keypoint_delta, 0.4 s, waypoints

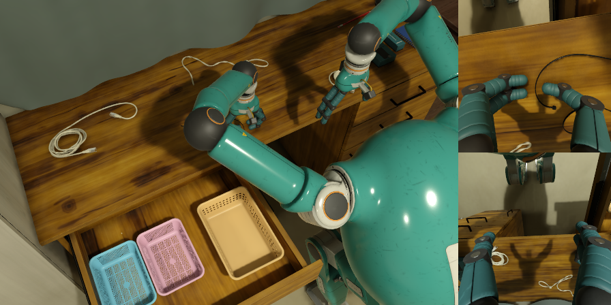R 284 873 746, 0 100 0, -89 0 -46, 126, tips 0 -75 146, 12 74 147, -12 74 147. L 12 1035 806, 0 100 0, -96 0 -29, 20, tips 0 19 130, 12 -18 131, -12 -18 131. Camera 1159, -3 82 57, 100 4 0

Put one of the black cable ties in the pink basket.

R500500500 L499502501515499502488499494t500494500i500509500m500509500
